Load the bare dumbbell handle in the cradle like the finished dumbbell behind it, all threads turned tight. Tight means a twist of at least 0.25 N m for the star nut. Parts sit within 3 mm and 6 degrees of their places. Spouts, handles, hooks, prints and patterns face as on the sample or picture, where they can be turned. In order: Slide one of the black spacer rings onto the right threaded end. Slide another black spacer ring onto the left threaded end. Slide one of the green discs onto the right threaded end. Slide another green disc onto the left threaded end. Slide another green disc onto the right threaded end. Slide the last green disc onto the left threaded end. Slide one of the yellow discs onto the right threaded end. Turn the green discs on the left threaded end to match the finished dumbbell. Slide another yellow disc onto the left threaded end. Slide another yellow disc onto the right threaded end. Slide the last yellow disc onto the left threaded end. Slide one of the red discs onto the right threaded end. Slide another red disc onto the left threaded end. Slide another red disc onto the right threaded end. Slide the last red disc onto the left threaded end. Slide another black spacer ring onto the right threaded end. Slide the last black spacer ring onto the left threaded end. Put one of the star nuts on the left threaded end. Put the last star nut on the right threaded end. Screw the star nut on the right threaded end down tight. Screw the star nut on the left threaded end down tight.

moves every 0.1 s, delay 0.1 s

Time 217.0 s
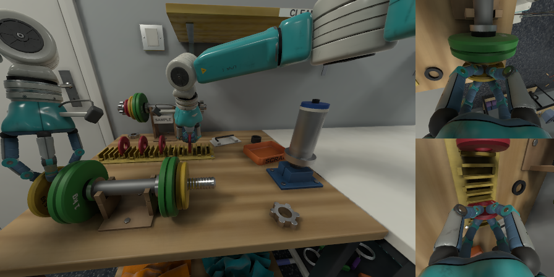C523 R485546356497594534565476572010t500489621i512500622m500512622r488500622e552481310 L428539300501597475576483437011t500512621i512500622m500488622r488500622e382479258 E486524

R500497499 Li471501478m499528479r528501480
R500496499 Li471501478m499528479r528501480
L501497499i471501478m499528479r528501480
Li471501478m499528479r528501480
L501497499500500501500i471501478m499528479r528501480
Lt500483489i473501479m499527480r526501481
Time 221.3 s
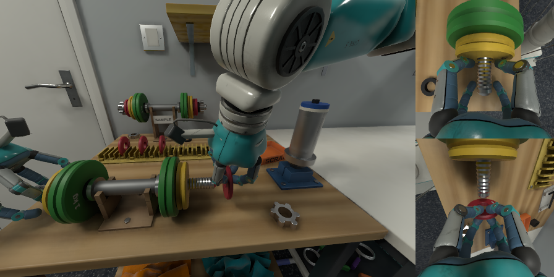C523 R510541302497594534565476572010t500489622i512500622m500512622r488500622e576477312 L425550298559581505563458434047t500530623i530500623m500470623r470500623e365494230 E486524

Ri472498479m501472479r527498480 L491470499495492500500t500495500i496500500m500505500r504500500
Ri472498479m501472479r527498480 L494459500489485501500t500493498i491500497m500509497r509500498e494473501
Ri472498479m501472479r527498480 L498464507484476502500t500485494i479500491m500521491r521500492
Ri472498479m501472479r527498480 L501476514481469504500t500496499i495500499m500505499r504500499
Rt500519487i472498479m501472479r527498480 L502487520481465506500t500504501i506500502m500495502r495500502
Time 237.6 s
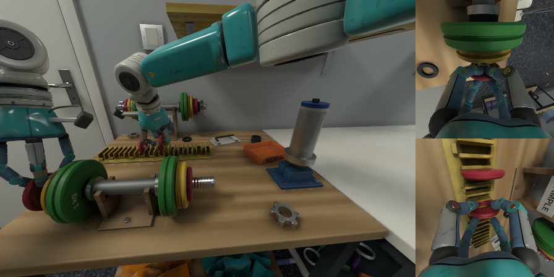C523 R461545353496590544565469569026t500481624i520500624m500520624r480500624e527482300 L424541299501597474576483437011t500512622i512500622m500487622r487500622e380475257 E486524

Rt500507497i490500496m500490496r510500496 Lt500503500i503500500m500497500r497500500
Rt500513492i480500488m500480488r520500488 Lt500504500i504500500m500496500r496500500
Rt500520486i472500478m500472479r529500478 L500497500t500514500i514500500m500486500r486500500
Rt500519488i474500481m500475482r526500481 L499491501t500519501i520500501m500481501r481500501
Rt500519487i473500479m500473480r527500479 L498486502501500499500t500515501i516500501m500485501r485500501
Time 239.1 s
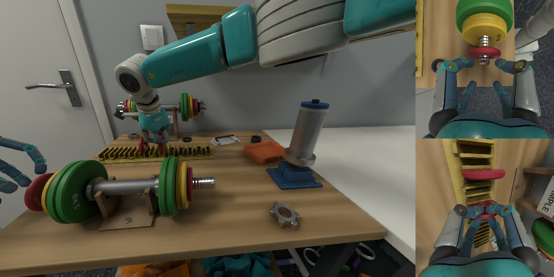C523 R461546353497590544565469569010t500489622i512500622m500512622r488500622e527482300 L413546297558581505563459434051t500532624i533500623m500468623r468500623e362486227 E486524

R500498499 L516511500
L520502500
L520499500
L516499500
L509498500
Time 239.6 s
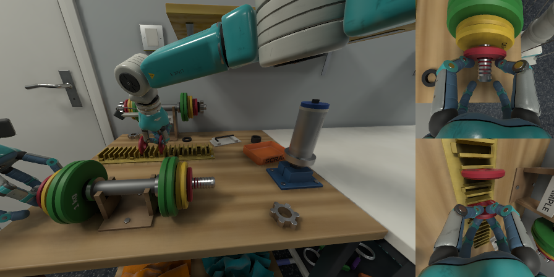C523 R461546353497590544565469569010t500489622i512500622m500512622r488500622e527482300 L422551297559581505563458434051t500532624i532500623m500468623r468500623e364489231 E486524

hold
Lt500503500
Li502500501
Lt500504500i503500501
hold
R500494499 L500495498t500498500i496500499m500506499r506500499
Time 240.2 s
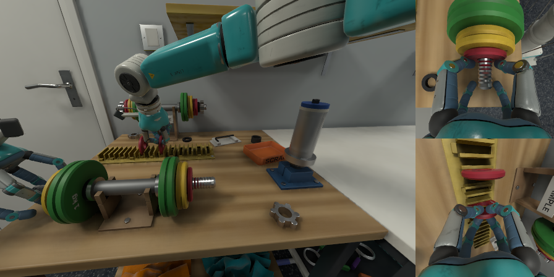C523 R461546353497590544565469569010t500489622i512500622m500512622r488500622e527482300 L423551298558581505563459434050t500531622i531500623m500468623r468500623e364489231 E486524

R500487499 L495490498t500489497i483500494m500518494r519500494
R501478494 L492479500t500480493i471500487m500529487r530500487
R501470484 L493464502500500502500t500479491i471500486m500528486r529500485e496479499
R504466474 L502461512502500505500t500508503i512500504m500489504r490500503e501477510
R506477480 L507477513502500505500m500480508r482500507
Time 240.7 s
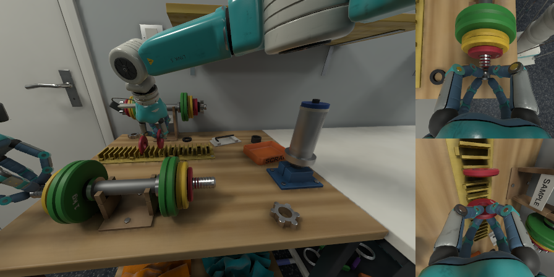C523 R461538350496590544565469569010t500489621i512500622m500512622r488500622e530477302 L420542298558582505563459434011t500514617i508500614m500489615r487500617e363483230 E486524

Li523500510m500480509r478500509
R499499498500500500500 L499500500i511500504m500490503r489500503
hold
Lr499500500
R501498500
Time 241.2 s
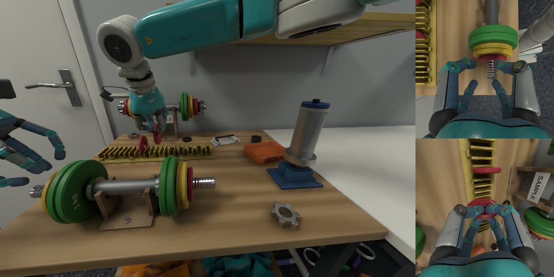C523 R462533345496590544565469569010t500489621i512500622m500512622r488500622e534473304 L421536302554584506565463434045t500529623i529500623m500471623r471500623e363480233 E486524

hold
R501498498 L501498501500500501500
R505497495 L505497506501500503500
R511498492500499501500 L509497514502499506500
R519498488500498501500 L516496526504498510500
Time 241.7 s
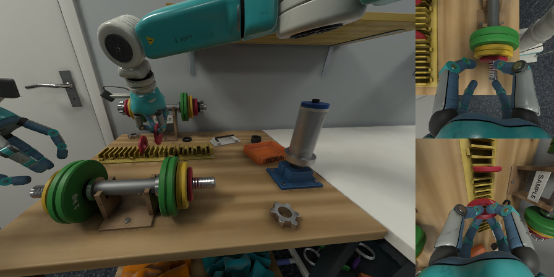C523 R464532344496590544565469570010t500489621i512500622m500512622r488500622e537473306 L423536304551585507566466434045t500529623i529500623m500471623r471500623e365480237 E486524

R527498483500498501500 L521495535503493513500
R534499478501499501500 L522495537497481513500
R539499473 L519495533493469510500
R541498472501500500500 L516495527492461506500
R541498471502501500500 L513496522492458502500
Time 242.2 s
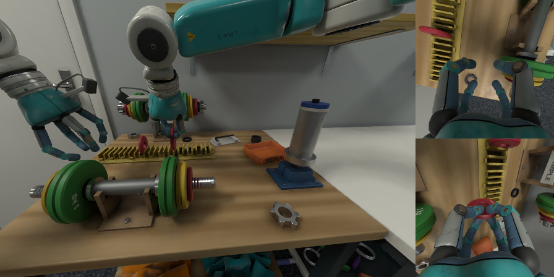C523 R481533333493589544564470571010t500489621i512500622m500512622r488500622e557470312 L432535322529594516590479463045t500529623i529500623m500471623r471500623e379475255 E486524

R541499470501503499500t500518488m500472478 L511497519492457500500
R540499469499503498500 L510497517493456499500
R537500468496501498500 L510497516494456498500
R533502468493500498500 L510497515495456497500
R527505470493500498500 L509497514496455497500
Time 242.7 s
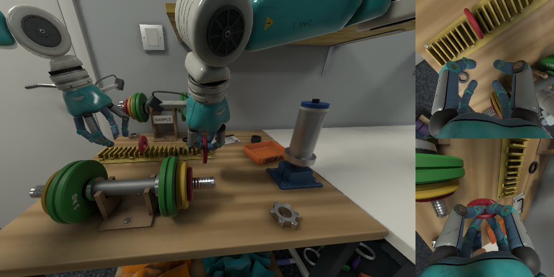C523 R502534317496591542565470570010t500489622i512500622m500512622r488500622e574468313 L438534333515597520587477543045t500529623i529500623m500471623r471500623e389473264 E486524

R519507472494500499500 L509497514497455497500
R511510474495500500500 L508498514498456496500
R506512478 L508498514499456495500
R501510485499500499500 L507499513500456494500
R499506491 L506500512500456493500
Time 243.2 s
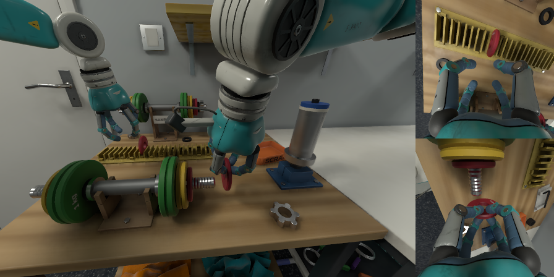C523 R510540303497594534565476572010t500489622i512500622m500512622r488500622e576473312 L442534341504597524523476594045t500529623i529500623m500471623r471500623e399473271 E486524

R499502496 L505501512501456493500e516500507
L505503512501456492500e517502508
L504505512501457491500e515505505
L502508510501461491500
L500507509501469493500
